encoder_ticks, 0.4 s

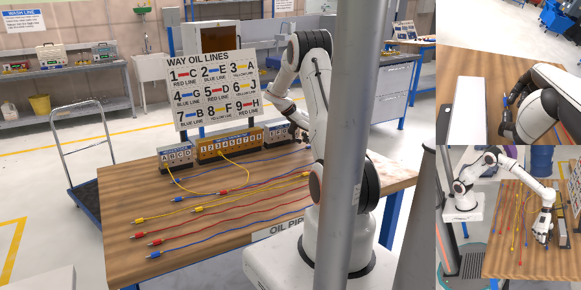R joints 25 41 84 -63 70 110, 613 -408 25, 19 -9 -98, -58 -82 -4, 3, tips 24 49 155, 26 84 157, 9 62 105, -14 57 94, -30 55 84. Torso joints 530. Base. Camera -312 472 590, 82 -41 -41, -47 -88 -6
2333,2511,3004,1332,2839,3298,3,24,49,155,26,84,157,9,62,105,-14,57,94,-30,55,84,530,0,0,2048

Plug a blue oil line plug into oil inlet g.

2338,2597,2838,1353,3078,3249,3,24,49,155,25,84,156,9,62,105,-14,57,93,-30,56,84,530,0,0,2048
